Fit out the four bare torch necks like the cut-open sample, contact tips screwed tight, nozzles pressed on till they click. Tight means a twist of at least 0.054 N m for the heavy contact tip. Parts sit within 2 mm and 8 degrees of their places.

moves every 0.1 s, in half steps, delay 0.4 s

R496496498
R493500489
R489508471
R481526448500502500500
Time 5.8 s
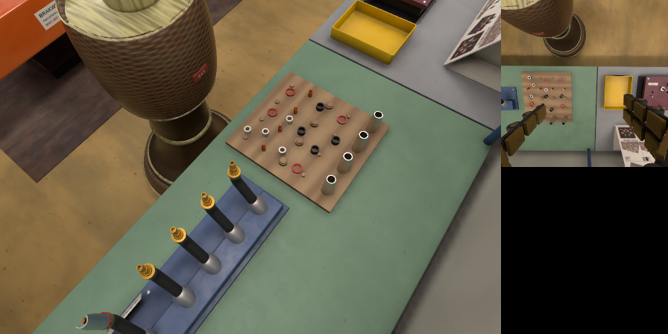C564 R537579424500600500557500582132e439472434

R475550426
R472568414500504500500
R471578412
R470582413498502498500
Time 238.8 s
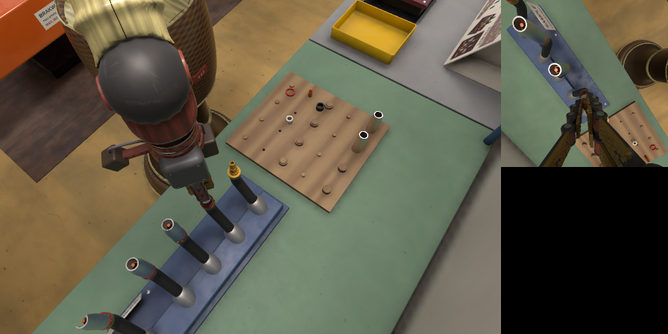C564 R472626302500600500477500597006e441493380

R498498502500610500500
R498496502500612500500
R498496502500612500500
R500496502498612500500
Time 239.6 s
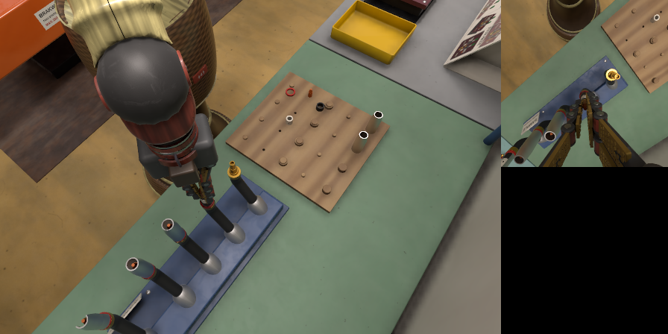C564 R472626302500600500599500516006e441493380

R502496502498612500500
R502496502500612500500
R502496500498612500500
R502496500498610500500
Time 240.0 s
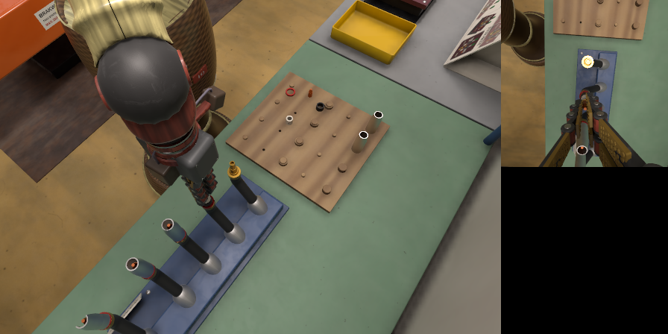C564 R472626303500600500580500439006e441493380

R502496500498610500500
R500496500498612500500
R500496500498608500500
R500496500500586500500
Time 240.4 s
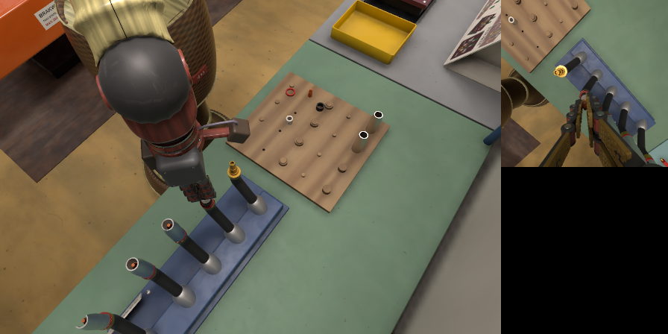C564 R472626303500600500510500400006e441493381

R500496500500558502500
R500494500498530502500
R500492500
hold
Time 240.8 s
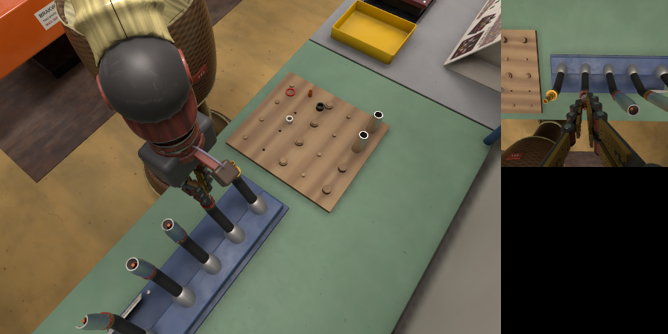C564 R472626303500600500437500423006e441493381

hold
R500494500
R500496500500500500514
R500496500500500500511
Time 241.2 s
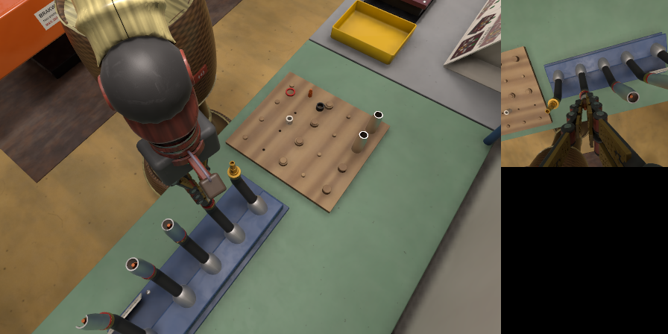C564 R472626303500600500423500436006e441493381

hold
hold
hold
hold
hold
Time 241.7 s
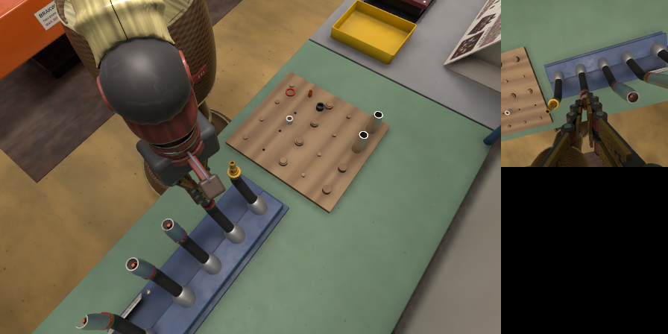C564 R472626303500600501422500437006e441494380

hold
R498496504498492500500
R498496504500452500500
R498496504500410500500
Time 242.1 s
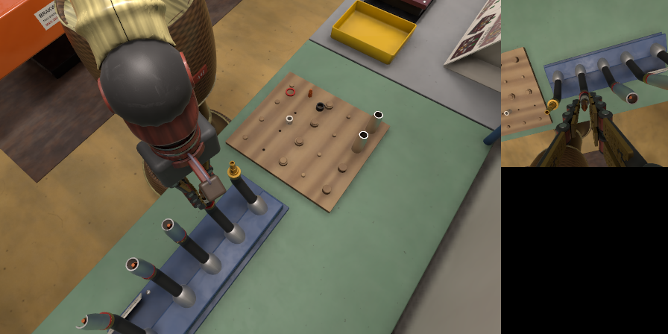C564 R472626302500600501423500437017e441494380

R498496502500390500500
R498498502500386500500
R498498504500384500500
R498496504500384500500
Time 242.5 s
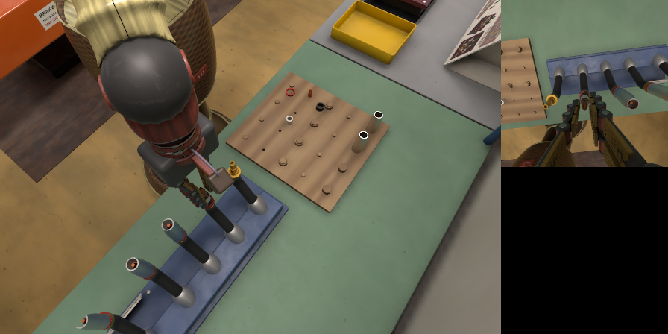C564 R472626302500600500448500415017e441493381

R498496504502386500500
R498496504502386500500
R498498502500384500500
R498496502500384500500
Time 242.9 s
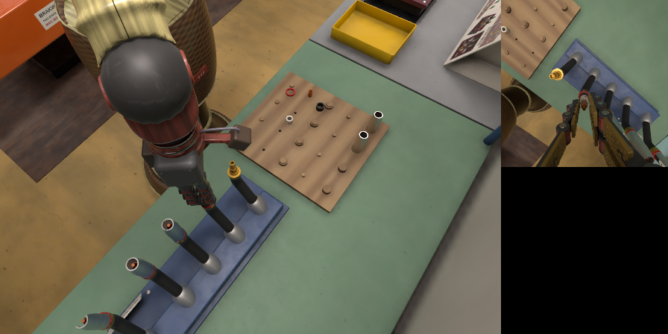C564 R472626302500600500519500402017e441493381

R498496502500386500500
R498496502500386500500
R498496502500386500500
R500496502500384500500
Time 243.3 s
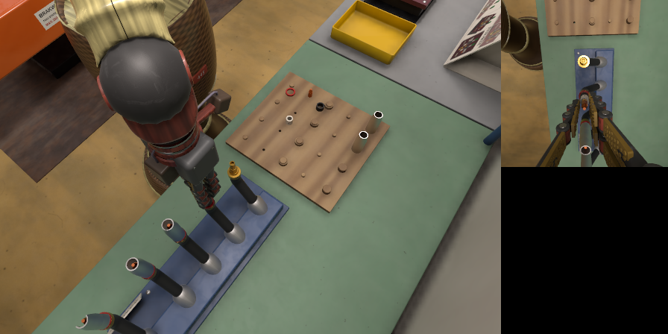C564 R472626302500600500591500458017e441493381

R500496502500384500500
R500496502502386500500
R500496502502386500500
R500496500500384500500
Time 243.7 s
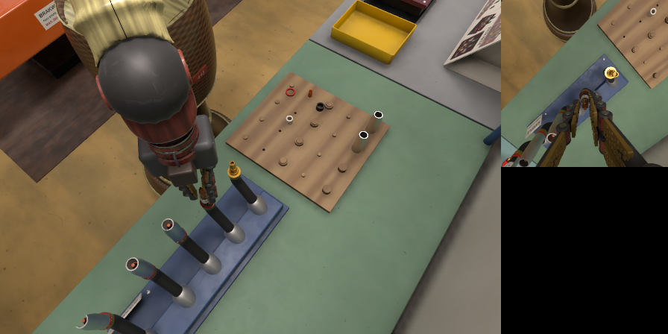C564 R472626302500600500592500540017e441493381

R500496502498384500500
R500496502500386500500
R500496504500386500500
R500498502500386500500
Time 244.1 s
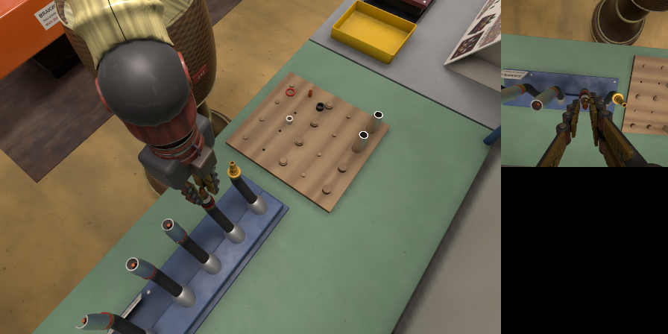C564 R472626302500600501541499591017e441494380

R500496502500384500500
R500496502500390500500
R500496504500412498500
R500496504500440500482
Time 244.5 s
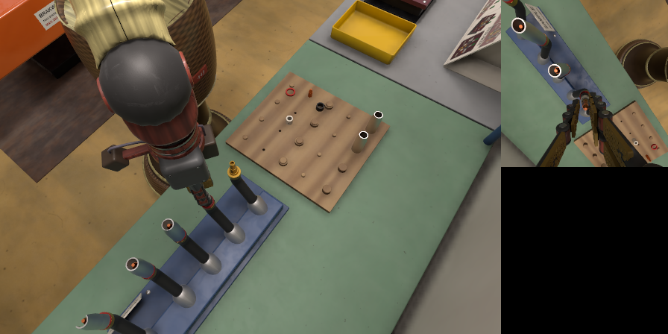C564 R472626302500600500459500591017e441494380

R498496504500470500500
hold
hold
hold
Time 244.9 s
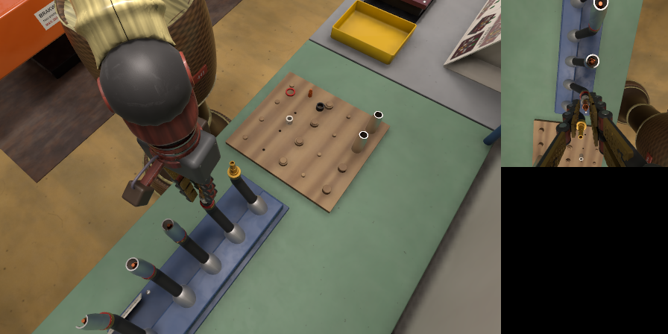C564 R472626302500600500409500542017e441494380

hold
hold
hold
hold
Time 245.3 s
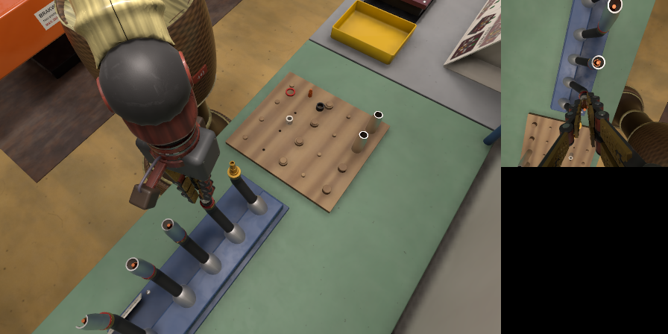C564 R472626302500600500406500535010e441493380

hold
R500496502500546500500
R500496500498594500500
R500496500498614500500
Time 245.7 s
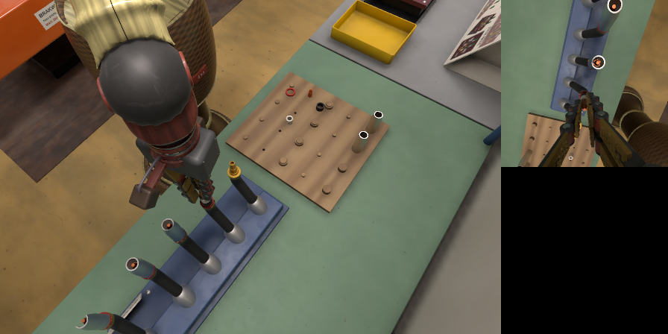C564 R472626302500600500406499535009e441494380

R500496500498616500500
R500496500498616500500
R500496500498616500500
R500496500498616500500
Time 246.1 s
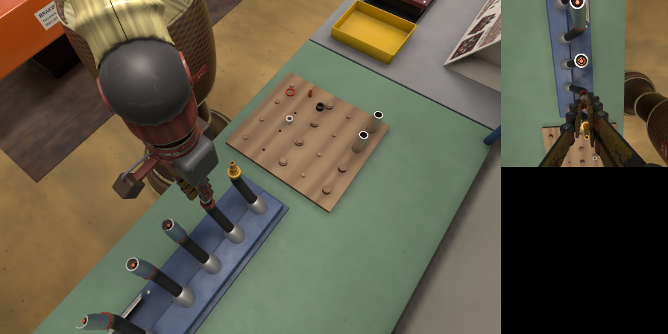C564 R472626302500600500437499578009e441494380

R500496500498618500500
R500496500498618500500
R500496500498616500500
R500496500498616500500
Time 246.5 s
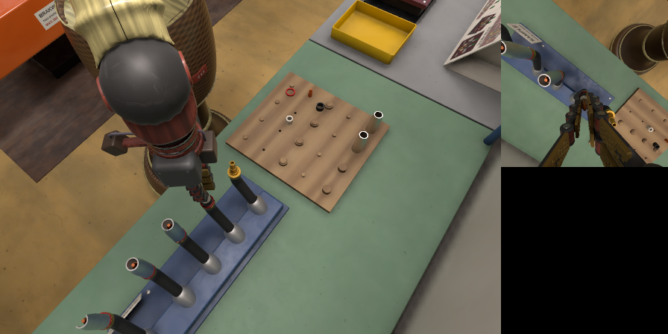C564 R472626302500600500516500599009e441494380

R500496500498616500500
R500496500498616500500
R498496500498618500500
R498496500498618500500
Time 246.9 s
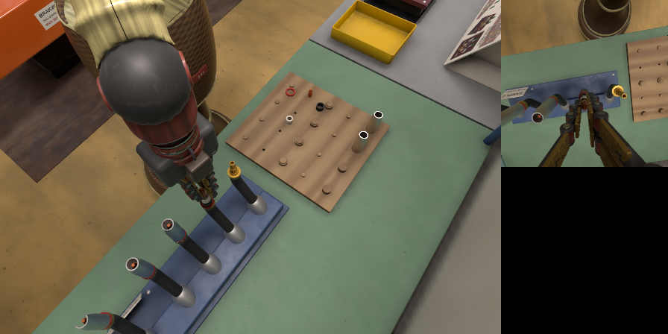C564 R472626303500600501578500562009e441494380

R498496500498616500500
R498496500498616502500
R498496500498616502500
R498496500498616502500
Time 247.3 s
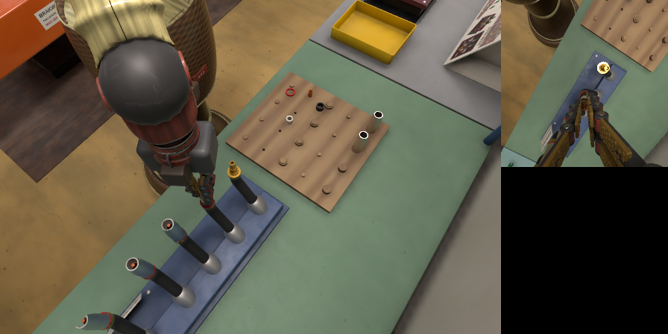C564 R472626303500600501598500483009e441494380

R498496502498616500500
R498496502498618500500
R498496502500618502500
R498496502500616502500
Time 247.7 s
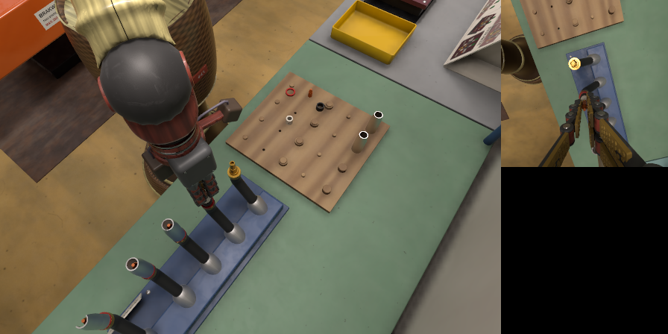C564 R472626303500600501544500410009e441494380

R498496502498610500500
R500496502498588500500
R500496502500560502514
R500496502500530502509
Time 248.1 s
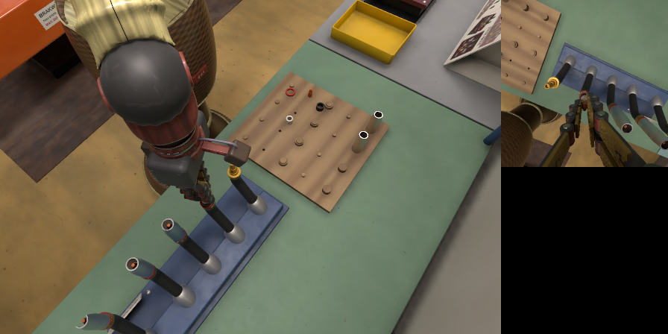C564 R472626302500600501471501404009e441494380

hold
hold
hold
hold
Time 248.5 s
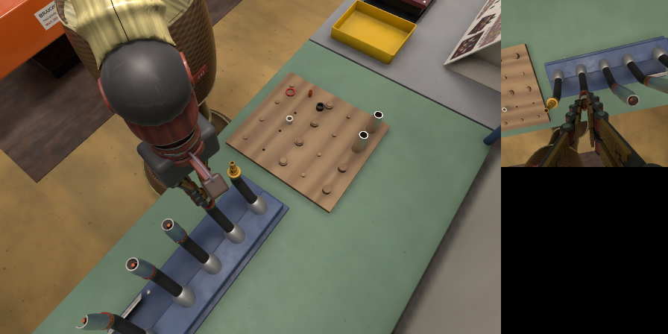C564 R472626302500600501424500435009e441494380

R498496504500492500500
R498496504500454500500
R498496504500412498500
R498496504500390498500
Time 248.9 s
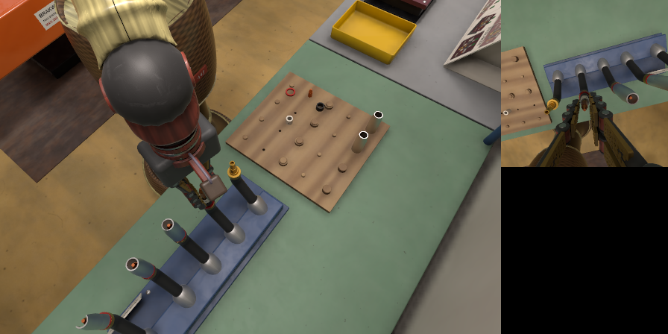C564 R472626302499600500423500436018e441494380

R498496504500386500500
R498496504500384500500
R498498504500384500500
R498498502500384500500
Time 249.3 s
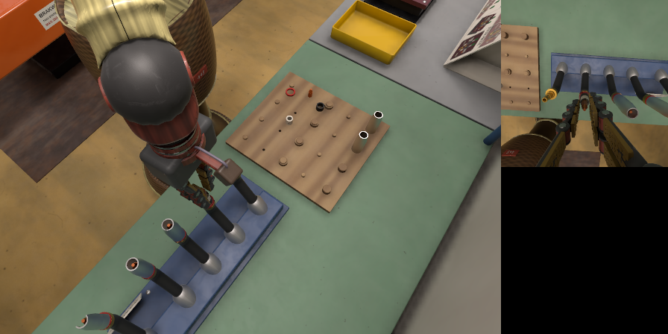C564 R472626302500600500457500410018e441494380

R498496502500386500500
R498496502500386500500
R498496502500386500500
R498496504500384500500
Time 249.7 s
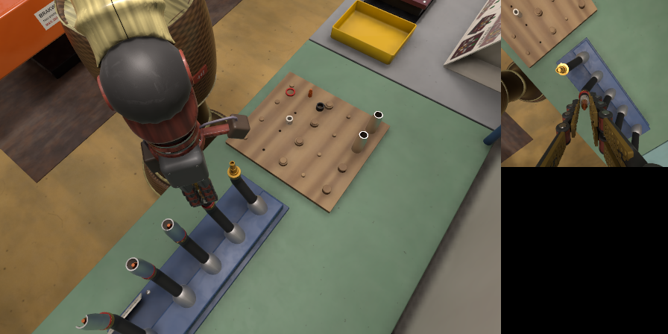C564 R472626302500600500539500408018e441493381

R498496502500384500500
R498498502500386500500
R498498502500386500500
R500496502500384500500
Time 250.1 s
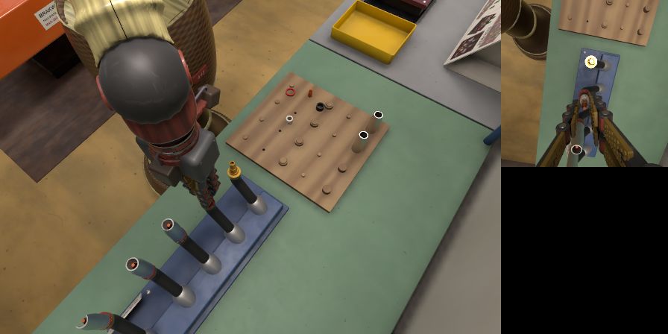C564 R472626302500600500595500467018e441493381

R500496502500384502500
R500496502500386502500
R500496502500386500500
R500496502500386500500
